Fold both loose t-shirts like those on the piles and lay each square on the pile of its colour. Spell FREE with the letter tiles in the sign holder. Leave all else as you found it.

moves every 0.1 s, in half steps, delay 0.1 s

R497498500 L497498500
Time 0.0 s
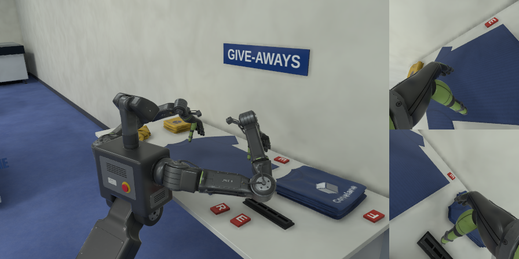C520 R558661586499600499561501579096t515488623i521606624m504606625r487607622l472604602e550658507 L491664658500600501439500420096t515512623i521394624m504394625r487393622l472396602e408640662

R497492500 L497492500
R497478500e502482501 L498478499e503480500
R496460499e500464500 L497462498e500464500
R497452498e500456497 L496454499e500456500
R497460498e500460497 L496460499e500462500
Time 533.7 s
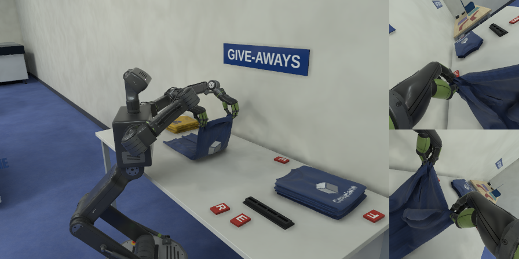C520 R500654679520598494593479469000t517548621i521562626m503556625r487552622l473554609e482600615 L544653710516598487426520565000t517454621i522438626m505439625r488446622l473444609e453631757

B475540500
B471547501
B469551501
B469552500
B469551500
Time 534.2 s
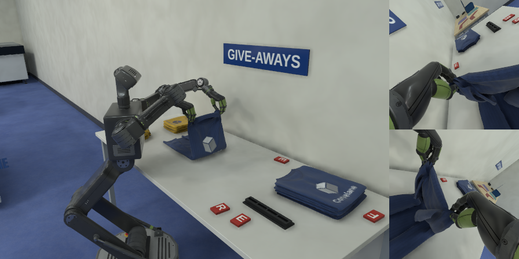C520 R482654703520598494593479470000t517548621i521562626m503556625r487552622l473554609e467600637 L526652734516598486426521564000t517454621i522438626m505439625r488446622l473444609e437631779

B471548501
B475542501
B479534500
B485524500
B492513500
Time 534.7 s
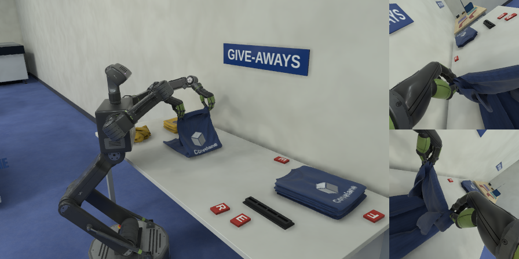C520 R466654725520598494593479470000t517548621i521562626m503556625r487552622l473554609e451599659 L511653756516598486426521564000t517454621i522438626m505439625r488446622l473444609e421631801

hold
hold
hold
hold
hold
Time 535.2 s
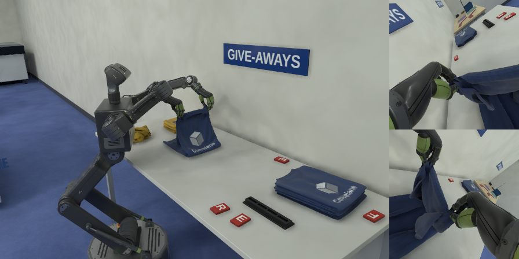C520 R466654725520598494593479470000t517548621i521562626m503556625r487552622l473554609e448599662 L511653756516598487426521564000t517454621i522438626m505439625r488446622l473444609e419631804

hold
hold
hold
hold
hold
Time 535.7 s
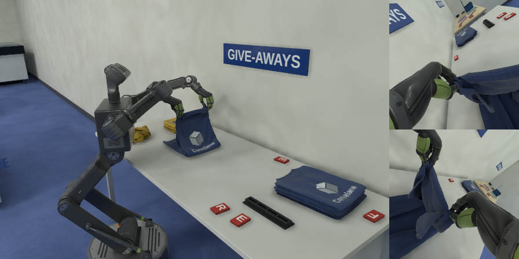C520 R466654726520598494593479470000t517548621i521562626m503556625r487552622l473554609e448600662 L510653757516598486426521564000t517454621i522438626m505439625r488446622l473444609e419631804

hold
hold
hold
hold
hold
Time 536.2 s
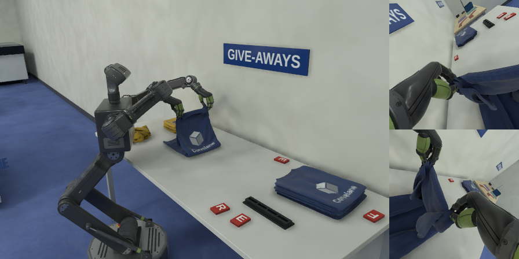C520 R466654726520598494593479470000t517548621i521562626m503556625r487552622l473554609e448600662 L510653757516598486426521564000t517454621i522438626m505439625r488446622l473444609e419631804

hold
hold
hold
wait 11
R499498494 L500498497 B499501500
R502498494 L502498494 B498502500
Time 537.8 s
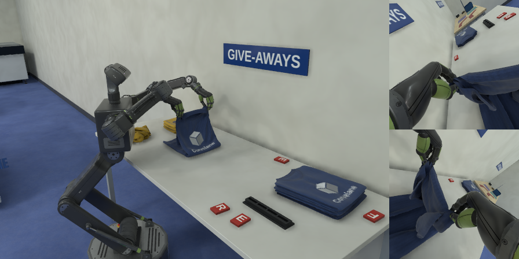C520 R466654726520598494593479470000t517548621i521562626m503556625r487552622l473554609e448600662 L510653757516598486426521564000t517454621i522438626m505439625r488446622l473444609e419631804

R503498492 L503496492 B498503501
R504496491 L504496491 B497504501
R505498489 L505496489 B496505500
R507498488 L508498486 B496505500
R508498486 L509496484 B496506501
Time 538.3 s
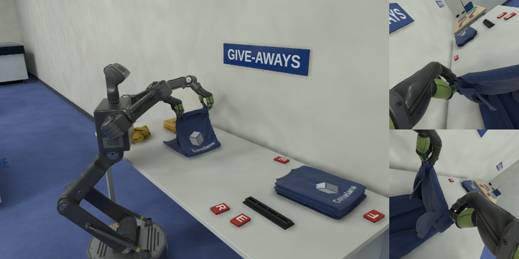C520 R466654726520598494593479470000t517548621i521562626m503556625r487552622l473554609e448599662 L510653757516598486426521564000t517454621i522438626m505439625r488446622l473444609e419631805

R510496483 L510498483 B495507501
R513496482 L510498483 B494507501
R511498481 L511498481 B493508501
R513498479 L514496478 B493509501
R514496481500502500500 L515496479 B493509501
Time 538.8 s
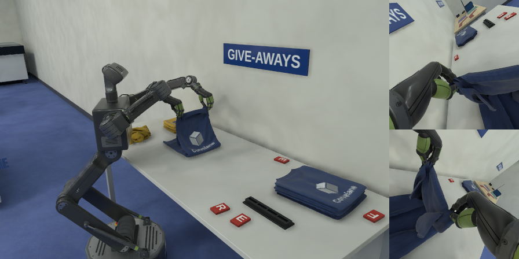C520 R466654726520598494593479470000t517548621i521562626m503556625r487552622l473554609e447599662 L510653757516598486426521564000t517454621i522438626m505439625r488446622l473444609e419631806

R515498479 L517498477 B492510501
R518498476 L518498476500502500500 B491511501
R516498475 L516496475 B491511501
R518498476 L518496476 B491511501
R520498473 L520498473 B491512501
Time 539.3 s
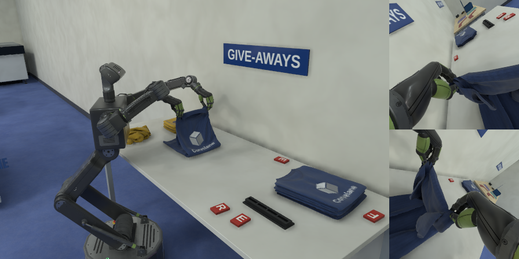C520 R465654726520598494593479470000t517548621i521562626m503556625r487552622l473554609e444599662 L510652757516598486426521564000t517454621i522438626m505439625r488446622l473444609e419630807

R521496471 L521498471 B491512501
R520496473 L521498471 B490513502
R520498473501502498500e505496476 L521496471 B489513502
R520498473e503496475 L521496471 B489513501
R520496473 L520496470e523494475 B490513501
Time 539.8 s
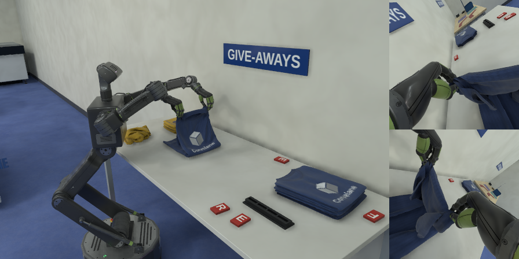C520 R466654726520598494593479470000t517548621i521562626m503556625r487552622l473554609e441599661 L510653757516598486426521564000t517454621i522438626m505439625r488446622l473444609e419630808

R523496469 L523498469e522490474 B490514501
R524498471 L525496469 B489514502
R521500471 L523498469500502500500 B489513502
R520496470 L520494470 B489513501
R523496469 L521496468 B489514501
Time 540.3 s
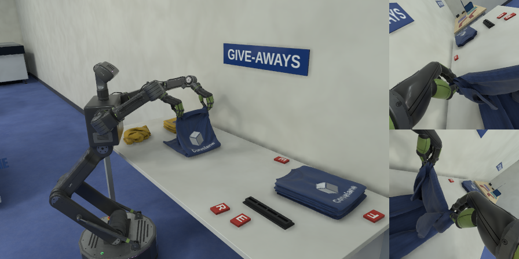C520 R465654726520598494593479470000t517548621i521562626m503556625r487552622l473554609e436599660 L510653757515598486426521564000t517454621i522438626m505439625r488446622l473444609e418628808

R523498472500502500500 L523498469501500498500 B490514501
R522498474 L523498472 B490513502
R522498474 L523498472 B490513502
R520498470 L520498470 B490513501
R519496471 L519496471 B490512501
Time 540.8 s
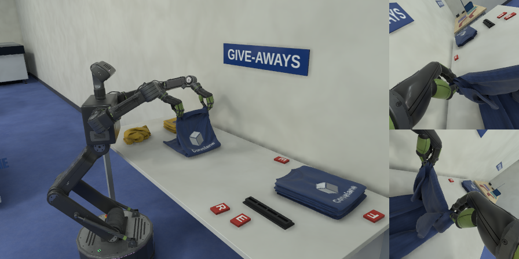C520 R466654726520598494593479470000t517548621i521562626m503556625r487552622l473554609e432600660 L510653757516598487426521564000t517454621i522438626m505439625r488446622l473444609e418628806

R519496474 L519496474 B490512501
R519498474 L517498473 B491512501
R518498476e500498480 L516498475500502500500 B491511501
R517498477 L519498477 B492510502
R514496478 L517498477 B492510501
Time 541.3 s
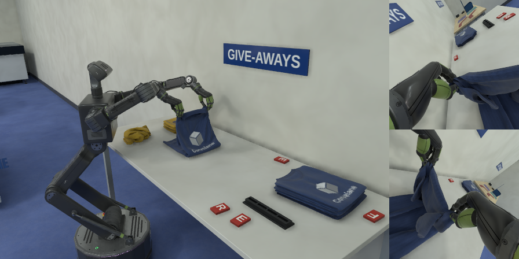C520 R465654726520598494593479470000t517548621i521562626m503556625r487552622l473554609e427601660 L510653757516598486426521564000t517454621i522438626m505439625r488446622l473444609e416627803

R515498479500502500500 L514498478 B493510501
R514498481 L513498479 B493509501
R512498484 L511496481 B493508501
R510498483 L510498483 B494507501
R509496484 L509496484 B495507501
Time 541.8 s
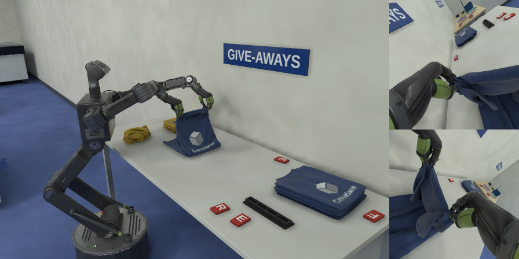C520 R465654726520598493593479470000t517548621i521562626m503556625r487552622l473554609e422601661 L510653757515598486426521564000t517454621i522438626m505439625r488446622l473444609e415627798

R509498487 L508498486 B495506501
R508498489 L507498488 B496505500
R505496489 L504496491 B497504500
R504498491 L503496490 B497504500
R503498492 L502498494 B497503501
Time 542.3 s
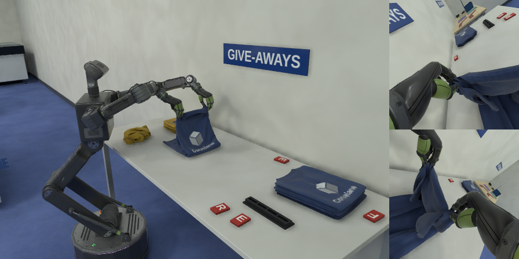C520 R465654726520598494593479470000t517548621i521562626m503556625r487552622l473554609e420602661 L510652757516598486426521564000t517454621i522438626m505439625r488446622l473444609e414626793

L499498494
R500496497 B499501500
R500498497
hold
hold
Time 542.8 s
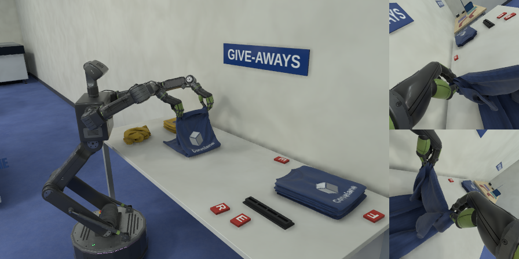C520 R465654726520598494593479470000t517548621i521562626m503556625r487552622l473554609e419602661 L510653757516598486426521564000t517454621i522438626m505439625r488446622l473444609e413626791

hold
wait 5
R494508505500500497500 L491508506498500499500
R491518513 L488518513497500498500
R487526521500500497500 L485526521497500498500
R486528522498500496500 L483528523498500496500
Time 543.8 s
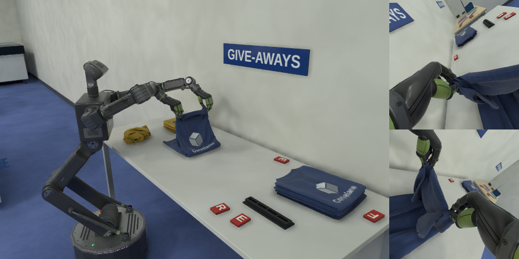C520 R464657728521598494593478470000t517548621i521562626m503556625r487552622l473554609e420603662 L509656759517598485426522564000t517454621i522438626m505439625r488446622l473444609e413628796

R483534523498500496500 L482532524498500496500
R482536524498500496500 L481536523497500498500
R482536524 L481538523497500498500
R482538524500502497500 L481538526497500498500
R481538526501502496500e506516539 L483538527497500498500
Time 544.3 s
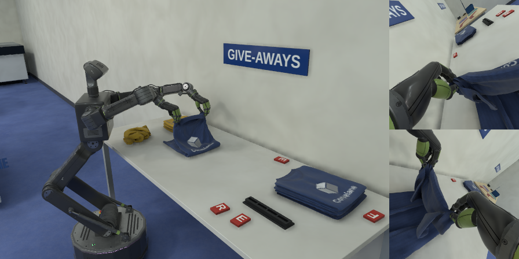C520 R460667734524597492592474470000t517548621i521562626m503556625r487552622l473554609e422607670 L505666765520597483427526563000t517454621i522438626m505439625r488446622l473444609e409635811

R481538526499500494500 L481538526497500498500
R482536524 L482534524498500496500
R483534523500500497500 L483534523498500496500
R485532521500500497500 L483532520
R485530521500500497500 L483528520497500498500e482518524
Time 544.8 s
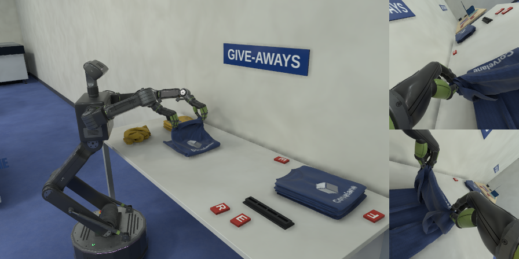C520 R456677741528596491591471470000t517548621i521562626m503556625r487552622l473554609e423612680 L501676772522596481428529563000t517454621i522438626m505439625r488446622l473444609e403643820

R484528518500500497500 L483526520e487514521
R484528518500500497500e504530525 L485528521498500499500
R483528520500500497500e507544525 L486528519498500499500
R486526519500500497500e507552525 L486526519500500497500
R486526519500500497500e506552519 L483526520500500497500
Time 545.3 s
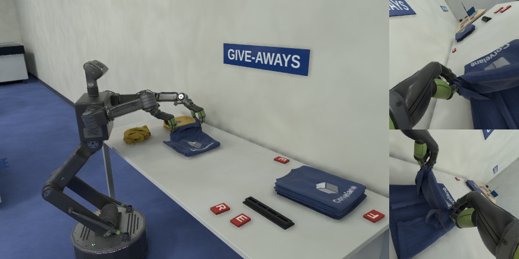C520 R452685747530595490590468470000t517548621i521562626m503556625r487552622l473554609e424620687 L497684778524595479428532562000t517454621i522438626m505439625r488446622l473444609e399648827

R484528518500500497500e504554518 L483526520497500498500
R484528518500500497500e501554523 L483528520
R484530518500500497500e498552523 L484528518498500499500
R485534521500500497500e497558525 L483532520500500497500
R483538523500500497500 L482536521498500496500
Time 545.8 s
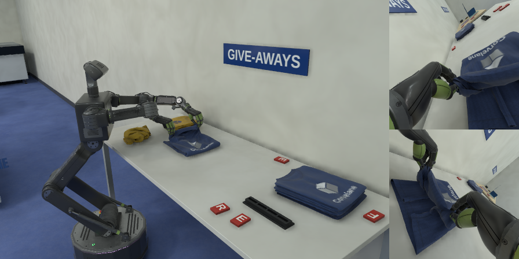C520 R449694753532594489589466471000t517548621i521562626m503556625r487552622l473554609e425634693 L493692784526594478429534562000t517454621i522438626m505439625r488446622l473444609e394653831

R483538520498500496500e489562525 L482538524
R483540520e489566519 L482540521498500499500m500514494
R485534517501500496500e487556518 L485532517498500499500
R489526512e488542516 L489524512498500496500
R492512507e492526507 L494512505
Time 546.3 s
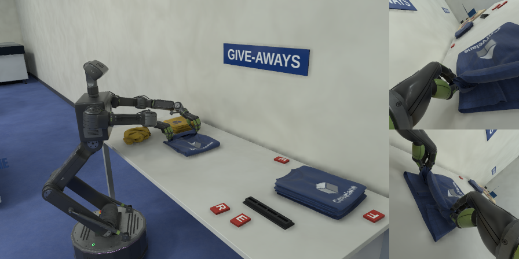C520 R445704759535593488588463471000t517548621i521562627m503556625r487552622l473554609e422650698 L489702790528593476430537561000t516453621i522438626m504439626r488446622l473444609e388660835

L496504499500500500500
hold
hold
hold
hold
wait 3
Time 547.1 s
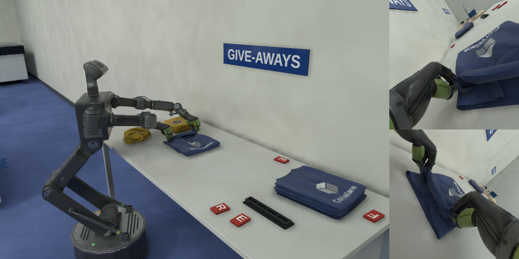C520 R444705760536593489588463471000t517548621i521562627m503556625r487552622l473554609e421653699 L489704790528593475430538561000t516453621i522438626m504439626r488446622l473444609e387661835

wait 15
R493500502 L494498505
R488500509e492518511 L492500511
R486500512 L491500516
R489502512t505532478i498470486 L491498513t505466478
R491498508500500503500t503524486i499476490m502491496r500501500l500501500e494510508 L491498508502500501500t503475486i498523491m500512495r500499500
R494498505t500503498i499488496m502498499r500505500l500505500e495514504 L494498505505500504500t500495498i499512496m500506498r500496500l500496500
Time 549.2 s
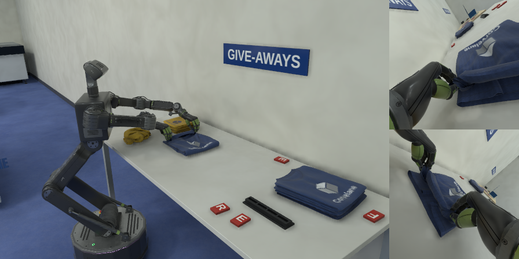C520 R442705762536593489588463471000t517548621i521562627m503556625r487552622l473554609e420655702 L487704793528593475430538561000t516453621i522438626m504439626r488446622l473444609e385662837

R496498502501500506500t497488503i497497499m501504501r500508500l500506500e497510500 L496496505506500505500t499510503i499504499m500502500r500494500l500494500
R496496502502498507500t496483503i494500499m500506501r500509500l499508500e498510499 L496494502504500505500t499514502i499500499m501499499r500493500l500492500
R497496500504498505500t497483503i496503499m500507501l500507500 L496496502504500505500t499514502
R497496500504498505500i498505500m500505500r500505500l500506500 L497496500505500504500t499512501i500496500m500496500r500495500l500495500
R496494502502500507500t500496500i499505500m500503500l500504500 L497494500505500504500t500504500i500497500
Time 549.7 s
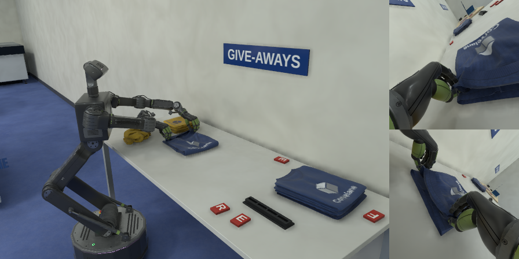C520 R441705764531595490590467471013t515532624i521560625m504561625r487561622l472563609e419658701 L486704795525595479429533562014t515468624i521439625m504439625r488439622l473436609e386660837

R496496502501500506500t501497500i501505500m500504500r500505500l500505500 L496494499504500505500t500502500i500495500m500495500r500495500l500496500
R496496502501500506500t501498500 L494494501504500505500
R496496502504498505500t500496500i500504500m500505500r500505500l500505500 L496494502505500504500t500503500i500495500m500495500r500495500l500495500
R496494502504498505500i500503500 L496494502505500504500r500497500
R495496504501500506500t500497500i500503500m500503500r500503500l500503500 L495496504505500506500t500503500i500497500m500497500r500497500
